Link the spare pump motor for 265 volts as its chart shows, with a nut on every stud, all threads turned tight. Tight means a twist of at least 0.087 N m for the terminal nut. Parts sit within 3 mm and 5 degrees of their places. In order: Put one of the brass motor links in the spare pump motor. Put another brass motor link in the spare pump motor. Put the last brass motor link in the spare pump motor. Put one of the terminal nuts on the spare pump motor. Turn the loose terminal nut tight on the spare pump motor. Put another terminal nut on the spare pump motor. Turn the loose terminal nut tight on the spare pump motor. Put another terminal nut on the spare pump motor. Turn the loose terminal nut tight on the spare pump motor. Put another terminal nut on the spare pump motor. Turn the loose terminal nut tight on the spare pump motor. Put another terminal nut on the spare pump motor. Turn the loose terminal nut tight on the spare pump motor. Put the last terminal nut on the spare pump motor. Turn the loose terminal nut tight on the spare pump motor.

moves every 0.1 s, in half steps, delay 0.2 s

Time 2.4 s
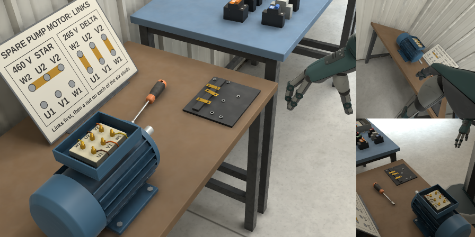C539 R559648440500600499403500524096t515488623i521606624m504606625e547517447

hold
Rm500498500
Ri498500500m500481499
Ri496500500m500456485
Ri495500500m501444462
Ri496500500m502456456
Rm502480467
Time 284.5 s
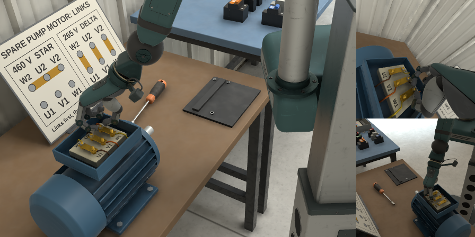C539 R439663448495600496401496509000t510536606i527556608m506544570e515536450

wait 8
Rt504509495
Rt500505497i497497497
Rt497499499i501502500
Rt496498499i502504500
Rt499497499i501505500
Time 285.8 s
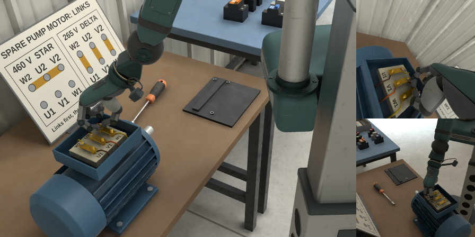C539 R439663448495600496401496509000t513537607i526553608m506544570e515535450

Rt503497500i497505500
Rt507497500i494504500
Rt507498500i493503500
Rt499500500i501500500m500500501
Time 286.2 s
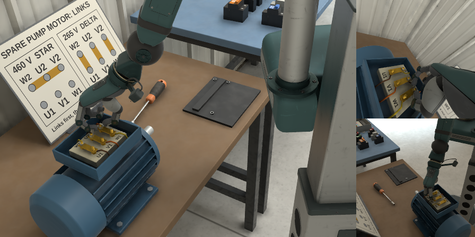C539 R439663448495600496401496509001t511535606i526558608m506544570e515536450

Rt500499501i499501500m500500503
Rt501499501i497501500m500500504
Rt503504501i496495500
Rt502505500i497495500
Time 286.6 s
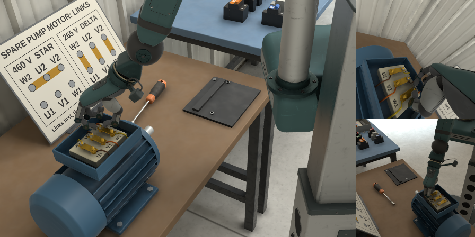C539 R439663448495600496401496509004t515533606i523560608m506544571e515536450

Ri500495500
Rt500498500i500497500
Rt501501498i501497498
Rt501502498i501496497m500500498
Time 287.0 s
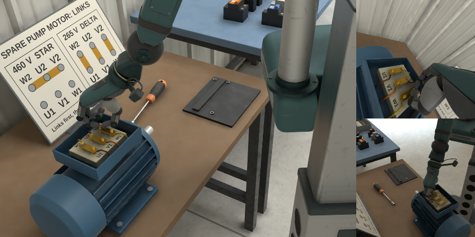C539 R439663448495600496401496509000t517536607i519557609m506544574e515536450

Rt501504498m500500497
Ri500496498
Rt500504498m500500497
Rt500505498i500494497m500500497
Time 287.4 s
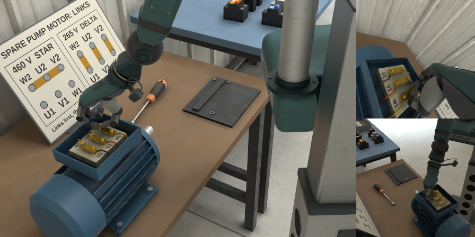C539 R439663448495600496401496509000t518535606i519557608m506544572e515536450

Ri501494497m500500497
Rt501506497i501493496m500500497
hold
Rt501507497i501492496m500500497
hold
Rt501508496i502491495m500500497
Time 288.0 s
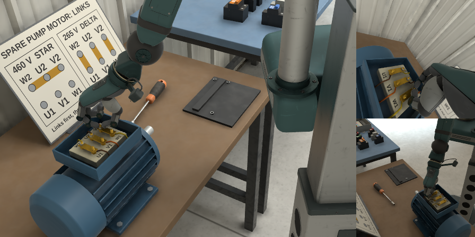C539 R439663448495600496401496509000t517535606i518557608m506544567e515536450

hold
hold
Rm500501499
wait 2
Rt501505497i501495497m500499501
Rt500499500i500504500m500499503
Rt499497500i501505500
Rt496498500i503504500m500500503
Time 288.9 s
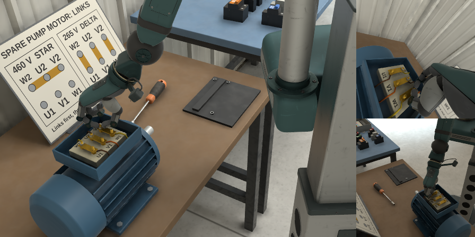C539 R439663448495600496401496509000t518535606i519556608m506545563e515536450

Rt493499500i507500500m500500503
Rt491501500i508497500
Rt493502500i505496500m500500502
Rt499505499i501494499
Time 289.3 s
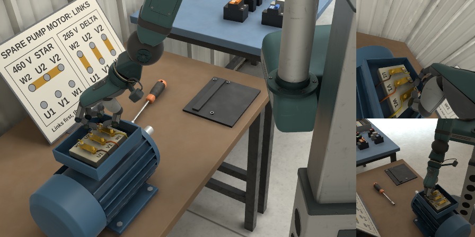C539 R439663448495600496401496509004t514534606i522561608m506544567e515536450

Rt505509498i496491497m500500501
Rt508511497i494489496m500500501
Rt508507498
Rm500500501
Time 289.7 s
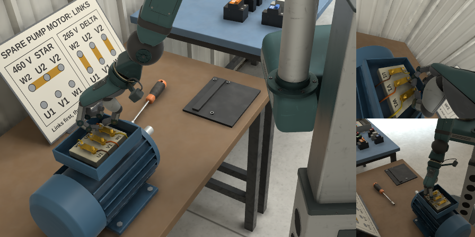C539 R439663448495600496401496509000t510538605i526554607m506544569e515536450

Rt508508496i496492495
Rt507508495i496492494
Rt507509495
Rt507509494i496492494
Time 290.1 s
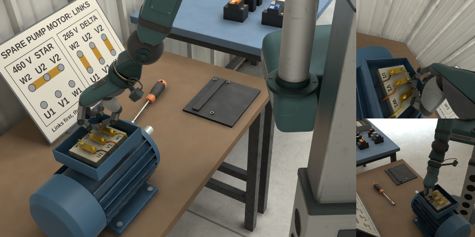C539 R439662448495600496401495509000t513537607i525554609m506544570e515535450

Rt508510494
hold
Ri500491494
Rt505499499i499501499
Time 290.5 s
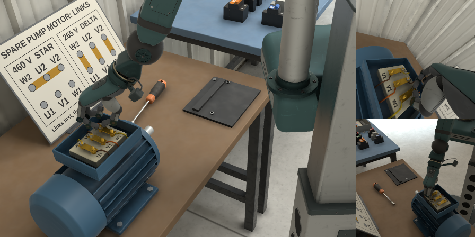C539 R439663448495600496401496509000t514536607i520556609m506544570e515535450

Rt506498499i499504499
Rt505497499i499505499
Rt499497500i501504500
Rt493499500i505501500m500500501
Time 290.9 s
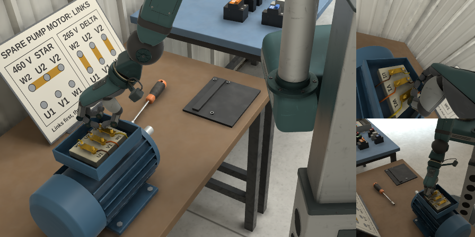C539 R439663448495600496401496509001t519535606i519558608m506544570e515536450

Rt489501500i509498500
Rt489502500i508496500
Rt495504500i504495500
Rt502507499i498492498
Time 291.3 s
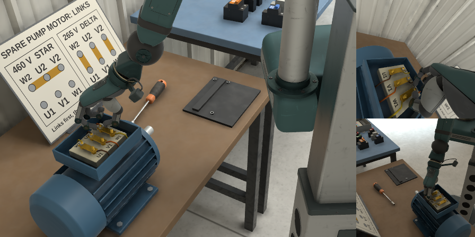C539 R439663448495600496401496509003t512534606i525560608m506544571e515536450

Rt507511497i494489496
Rt509508497i495491495
hold
hold
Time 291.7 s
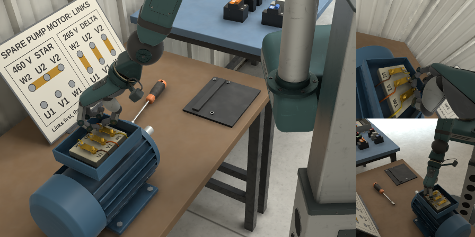C539 R439663448495600496401496509000t510538607i525554608m506544571e515536450

Rt507508495i495492494
Rt507508495
hold
Rt507509494i496492494
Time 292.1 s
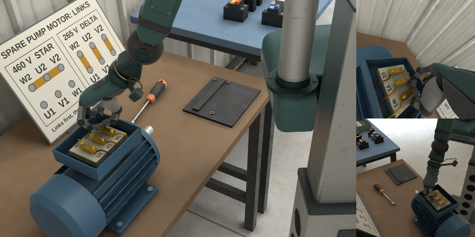C539 R439663448495600496401496509000t513537607i525554609m506544571e515536450

Rt507510494
Ri498491494
Rt504510495i501490494
Rt503506497i501494496
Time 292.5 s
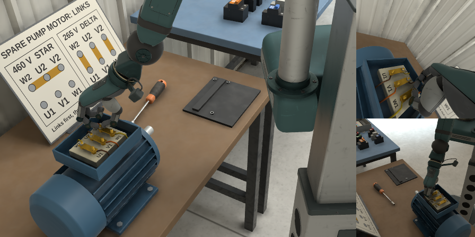C539 R439663448495600496401496509000t516536606i519556609m506544571e515535450

Rt503500499i499501499
Rt503497499i499505499
hold
Rt500497500
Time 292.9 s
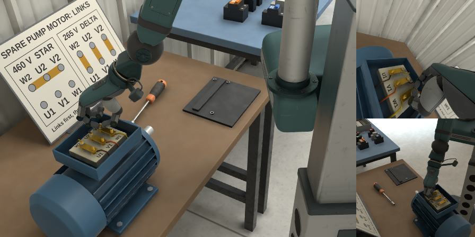C539 R439663448495600496401496509000t518535606i518557609m506544571e515535450

Rt499499500i501501500
Rt498499500
Rt501500500i499500500
Rt500499501i499501500m500500502
Rt499499501m500500503
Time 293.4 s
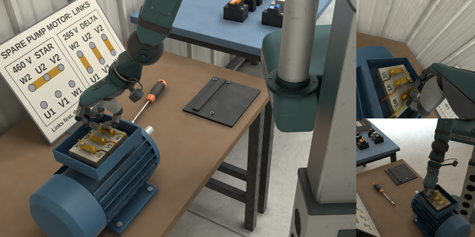C539 R439663448495600496401496509005t518533605i519561608m506544571e515536450

Rt498500501i500499500
Rt499505500i501495500
hold
Ri501495500
Rt500498500i500495500
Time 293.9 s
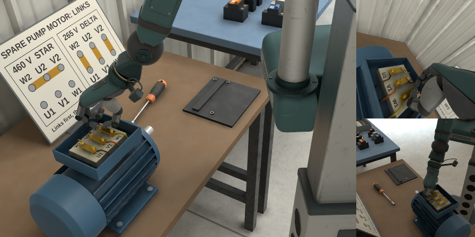C539 R439663448495600496401496509002t518534606i518559608m507544574e515536450

Ri500499499
Rt500499499m500500499
R502502501503496499500t500500499m500500498
R500500500509490500500i500498499
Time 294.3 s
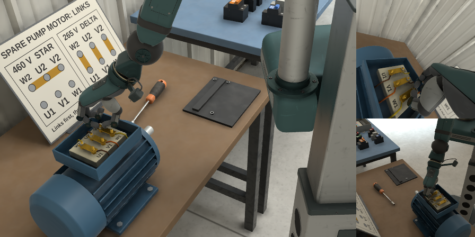C539 R439663448495600496401496509001t518534606i519556608m507544574e515536450

R500500500511486501500t500501500m500500498
R501500498511486501500
R501500498507492499500i500499500
hold
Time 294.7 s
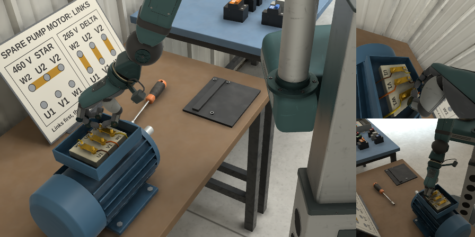C539 R439663448495600502400495501001t517534606i519556608m507544572e515536450

hold
R500500500502498501500
R502500501
hold
hold
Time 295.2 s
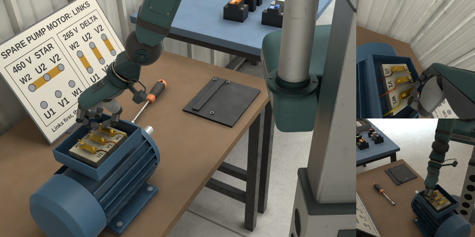C539 R439663448495600504400495498000t517534606i519556608m507544571e515536449

Rt501503499i501496498
Rm500500499
Rt501504498i501494497
R501500498t500505498
Ri501493497m500500499
hold
Rt501506497i502492496m500500498
Rt501507497i502492495
R502502501496504500500
R502502501491510500500t501508496i501491494
